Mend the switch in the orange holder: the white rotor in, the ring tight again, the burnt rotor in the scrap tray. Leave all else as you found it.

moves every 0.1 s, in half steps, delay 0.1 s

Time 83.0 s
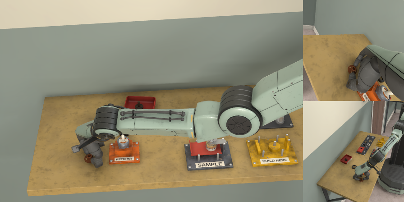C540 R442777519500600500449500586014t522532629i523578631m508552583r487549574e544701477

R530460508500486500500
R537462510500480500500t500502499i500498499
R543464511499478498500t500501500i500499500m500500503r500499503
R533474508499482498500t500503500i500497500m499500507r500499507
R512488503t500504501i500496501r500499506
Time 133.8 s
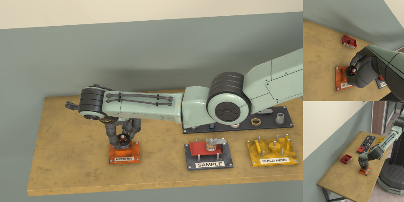C540 R466763525500600500559500581037t519527649i531583650m508584650r486551568e533686480

hold
hold
Rt502512498i499495499m500495499
R500500500500498500500t501505499i500498499m500498499
R500500500500496500500t500499500i500501500m500501500
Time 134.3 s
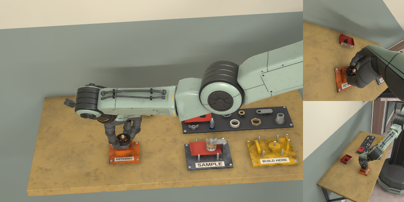C540 R466763525500600500561500579038t518527649i531583650m508584650r486551568e532684480

R500500500500494500500
R500500500500484500500i500501500m500501500
R500500500500474500500t500499500i500501500m500501500
R502500499500468500500t500498500i500502500m500502500
R502500499500466500500t500495500i500506500m500505500r500499502
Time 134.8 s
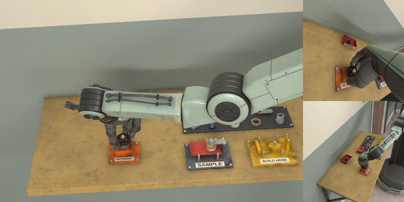C540 R466763525500600500549500587042t519524649i531585650m508585650r486551568e540696478

R500502500500468500500m500505500r500498506
R500502500501462502500t501498500r500499506
R500500500501448502500r500499507
R502500499500438500500r500499506
R500500500500434500500r500499505
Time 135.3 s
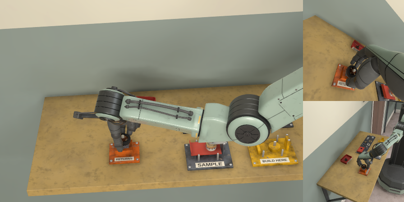C540 R466763525500600500515500599051t519521649i531591650m508591650r486550574e550708476

R500500500501430502500
R500500500501428502500
R500502500498430501500
R500502500498432501500
R500500500498434501500
